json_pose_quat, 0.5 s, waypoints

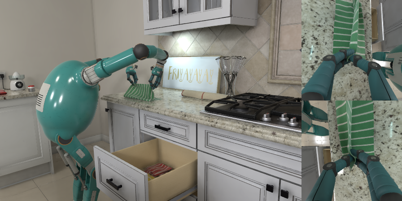R 473 -281 1011, -23 28 -93, 97 7 -22, 0, tips 0 -1 144, 12 2 147, -12 3 146. L 468 -36 1015, -19 -53 -83, -97 -4 25, 0, tips 0 0 143, 12 -2 145, -12 -7 145. Base. Camera -569 -1666 1242, 58 79 -19, 80 -60 -3
{"right": {"position": [0.473, -0.281, 1.011], "rotation": [0.183, -0.683, -0.707, -0.023], "gripper": 0.000, "thumb": [0.000, -0.001, 0.144], "index": [0.012, 0.002, 0.147], "middle": [-0.012, 0.003, 0.146]}, "left": {"position": [0.468, -0.036, 1.015], "rotation": [0.273, 0.714, -0.635, 0.112], "gripper": 0.000, "thumb": [0.000, 0.000, 0.143], "index": [0.012, -0.002, 0.145], "middle": [-0.012, -0.007, 0.145]}, "base": [0.000, 0.000, 0.000]}

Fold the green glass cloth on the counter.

{"right": {"position": [0.498, -0.281, 0.981], "rotation": [0.248, -0.679, -0.690, 0.023], "thumb": [0.000, 0.023, 0.128], "index": [0.012, -0.019, 0.134], "middle": [-0.012, -0.018, 0.134]}, "left": {"position": [0.489, -0.033, 0.985], "rotation": [0.326, 0.726, -0.603, 0.054], "thumb": [0.000, -0.021, 0.129], "index": [0.012, 0.015, 0.135], "middle": [-0.012, 0.010, 0.136]}}
